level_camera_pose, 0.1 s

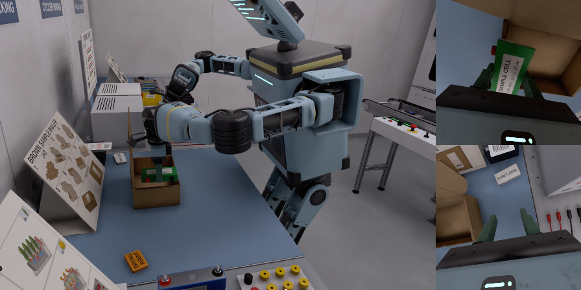R -250 484 1273, -46 88 -11, -24 0 97, 50. L -177 526 924, 1 100 -1, -21 1 98, 58. Base. Camera 647, 2 40 92, 100 -5 0
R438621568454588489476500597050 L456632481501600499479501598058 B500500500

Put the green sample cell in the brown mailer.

L451633493501600499478501597051
